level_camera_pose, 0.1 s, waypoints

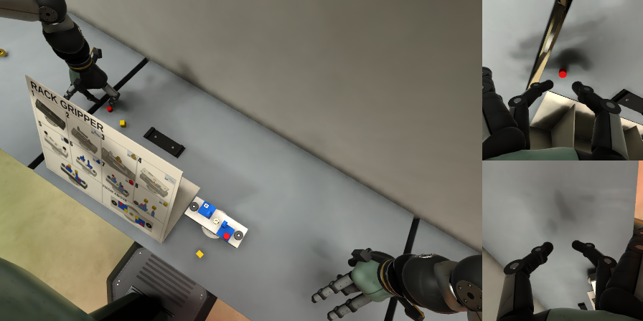R 320 578 -42, 0 100 0, -73 -1 -69, 30, tips 0 -25 145, 23 103 129, 0 23 147, -23 103 129. L -366 677 450, -2 100 -8, 99 0 -15, 29, tips 0 24 145, 23 -102 129, 0 -23 146, -23 -102 129. Base. Camera 1582, 11 93 36, 99 -11 0
R580645240500600500427499431030t500500500i500500500m500500500r500500500 L409669363498600492599500485029t500500500i500500500m500500500r500500500 B500500500

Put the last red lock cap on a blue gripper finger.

L408677363499600492599500484029r500500501
